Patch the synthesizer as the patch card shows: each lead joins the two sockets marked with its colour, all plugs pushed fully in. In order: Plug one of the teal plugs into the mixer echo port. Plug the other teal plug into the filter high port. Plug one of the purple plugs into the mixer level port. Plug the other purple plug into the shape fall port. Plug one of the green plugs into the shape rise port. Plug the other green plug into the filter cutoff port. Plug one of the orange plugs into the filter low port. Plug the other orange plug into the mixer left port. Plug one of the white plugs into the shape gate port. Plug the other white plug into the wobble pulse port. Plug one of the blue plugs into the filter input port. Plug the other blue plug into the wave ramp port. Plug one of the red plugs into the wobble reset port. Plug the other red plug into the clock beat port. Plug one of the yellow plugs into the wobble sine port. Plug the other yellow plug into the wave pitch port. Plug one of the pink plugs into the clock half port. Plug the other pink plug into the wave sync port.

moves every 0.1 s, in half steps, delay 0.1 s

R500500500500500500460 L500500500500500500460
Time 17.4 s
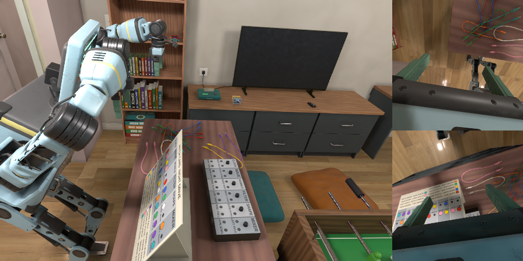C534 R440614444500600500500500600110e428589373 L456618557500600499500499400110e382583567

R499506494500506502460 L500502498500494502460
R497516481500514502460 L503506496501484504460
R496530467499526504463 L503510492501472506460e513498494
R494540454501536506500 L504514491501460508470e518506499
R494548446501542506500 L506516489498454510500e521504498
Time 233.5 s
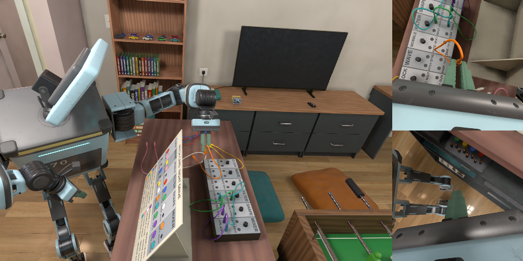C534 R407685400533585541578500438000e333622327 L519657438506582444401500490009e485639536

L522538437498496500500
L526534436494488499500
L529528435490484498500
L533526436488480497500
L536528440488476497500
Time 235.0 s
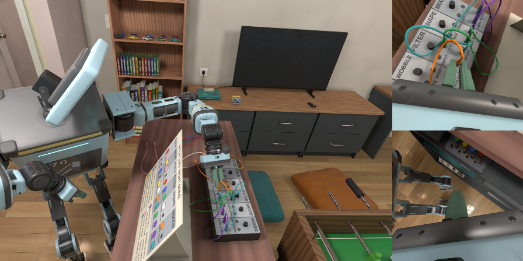C534 R407685400533585541578500438000e333622327 L533679413519577438404500471009e498642520

hold
hold
hold
hold
hold
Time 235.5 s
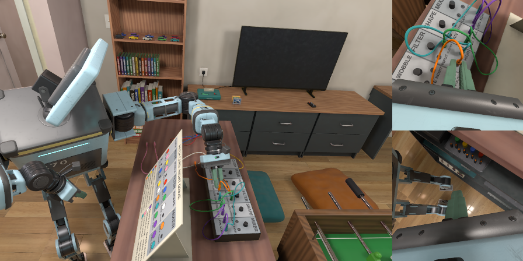C534 R407685400533585541578500438000e333622327 L533679413519577438404500471009e498642520

hold
hold
hold
hold
hold
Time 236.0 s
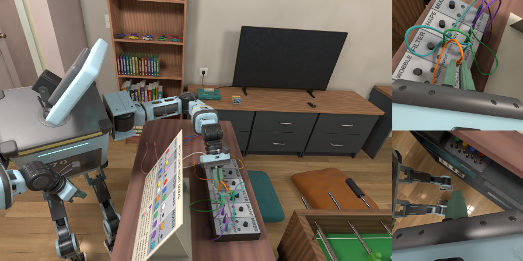C534 R407685400533585541578500438000e333622327 L533679413519577438404500471009e498642520

hold
hold
hold
hold
hold
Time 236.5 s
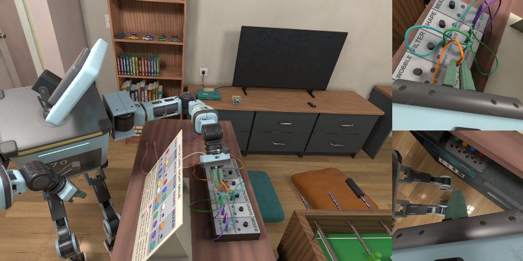C534 R407685400533585541578500438000e333622327 L533679413519577438404500471009e498642520

hold
hold
hold
hold
hold
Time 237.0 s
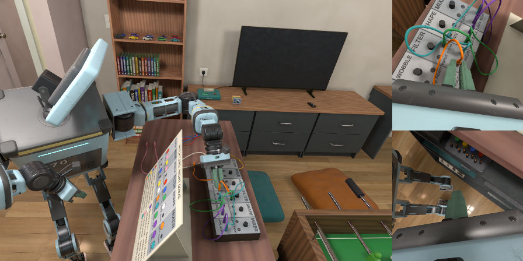C534 R407685400533585541578500438000e333622327 L533679413519577438404500471009e498642520

hold
L500504498
L499506496498500500500
L499510496
L498510498
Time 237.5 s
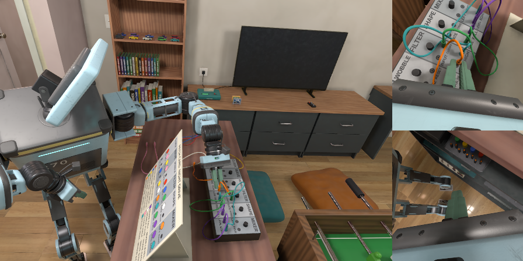C534 R407685400533585541578500438000e333622327 L533680413519576438404500471009e498642520

L500510500
L500510500
L500512500
L500514500
L500518500
